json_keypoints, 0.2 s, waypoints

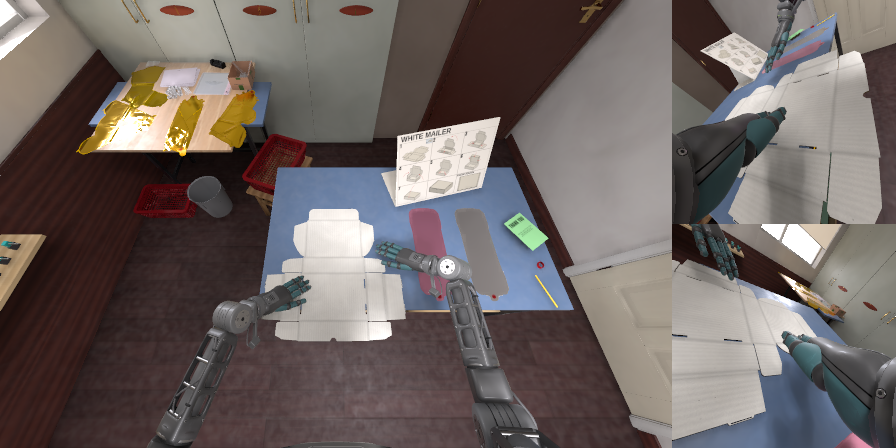R 444 -232 814, 0 10 -99, 64 77 8, 30, tips 55 104 74, 27 144 96, 4 153 102, -17 145 97. L 313 174 818, -2 -1 -100, -64 77 1, 29, tips 55 -104 74, 27 -144 97, 4 -151 106, -18 -145 97. Base. Head 0 64. Camera 222 0 1639, 44 0 -90, 0 -100 0
{"right": {"points": [443.8, -244.6, 933.3, 428.0, -251.2, 811.9, 459.6, -213.1, 815.9], "thumb": [55.3, 103.7, 74.2], "index": [26.5, 143.6, 96.5], "middle": [4.4, 153.2, 102.1], "ring": [-17.5, 144.8, 97.0]}, "left": {"points": [316.3, 175.9, 937.9, 297.9, 192.9, 818.1, 329.1, 155.7, 817.8], "thumb": [55.4, -103.5, 74.3], "index": [26.7, -143.6, 97.0], "middle": [4.3, -150.7, 105.6], "ring": [-17.9, -145.0, 97.2]}, "base": [0.0, 0.0, 0.000], "head": [-0.001, 1.115]}

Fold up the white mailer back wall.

{"right": {"points": [454.5, -260.3, 920.7, 444.7, -261.6, 798.6, 473.5, -221.4, 806.1], "thumb": [55.1, 103.8, 74.2], "index": [26.6, 143.5, 96.0], "middle": [4.0, 153.2, 102.3], "ring": [-17.3, 145.3, 96.7]}, "left": {"points": [267.9, 161.3, 928.2, 253.8, 176.8, 807.6, 282.4, 137.5, 808.9], "thumb": [55.5, -103.6, 74.2], "index": [26.8, -144.1, 96.3], "middle": [4.3, -153.5, 101.5], "ring": [-18.1, -144.7, 97.2]}}
